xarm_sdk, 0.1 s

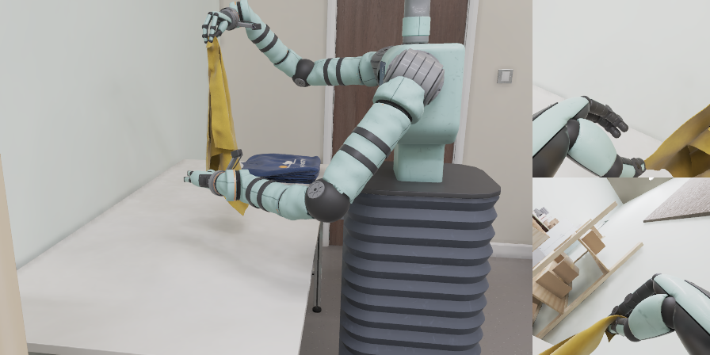R 547 -80 1384, 21 58 -79, 26 74 62, 0, tips 11 35 104, 18 38 104, 3 38 105. L 548 17 1018, 20 -96 -17, -98 -20 0, 38, tips 13 -15 104, 18 -64 105, 3 -66 105. Base. Camera 157 1303 1359, 16 -95 -25, -99 -16 0
right.set_servo_cartesian([546.6, -79.9, 1384.0, 141.9, 0.3, 160.1])
right.set_gripper_position(0)
right.move_thumb(11.1, 34.9, 104.4)
right.move_index(17.9, 38.0, 104.0)
right.move_middle(3.2, 38.4, 105.4)
left.set_servo_cartesian([547.6, 16.9, 1018.4, 179.6, -80.1, -77.8])
left.set_gripper_position(396)
left.move_thumb(13.1, -14.7, 104.3)
left.move_index(17.7, -63.8, 104.8)
left.move_middle(3.4, -65.9, 104.6)
base.move(0.0, 0.0, 0.0)

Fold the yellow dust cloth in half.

right.set_servo_cartesian([546.5, -79.9, 1384.1, 141.9, 0.3, 160.2])
right.move_thumb(19.3, 74.4, 77.4)
right.move_index(13.4, 13.9, 87.1)
right.move_middle(5.4, 23.9, 95.4)
left.set_servo_cartesian([550.9, -0.7, 1018.0, 179.1, -80.1, -76.8])
left.set_gripper_position(434)
left.move_thumb(12.7, -11.7, 104.6)
left.move_index(17.7, -66.1, 105.2)
left.move_middle(3.4, -65.7, 104.6)
base.move(0.0, -0.2, 0.0)
